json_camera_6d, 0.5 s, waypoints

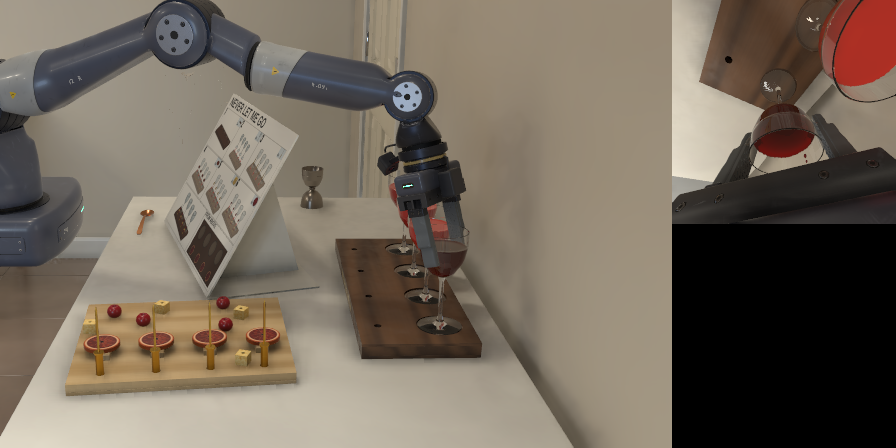R 155 38 1158, 23 97 11, 59 -23 77, 71. Base. Camera 1348, 3 -95 -31
{"arm": {"position": [0.155, 0.038, 1.158], "rotation": [-0.772, 0.110, 0.626, 0.592, -0.232, 0.771], "gripper": 0.071}, "base": [0.000, 0.000, 0.000]}

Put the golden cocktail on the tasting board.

{"arm": {"position": [0.156, 0.042, 1.159], "rotation": [-0.778, 0.101, 0.620, 0.585, -0.240, 0.774], "gripper": 0.088}, "base": [0.000, 0.000, 0.000]}
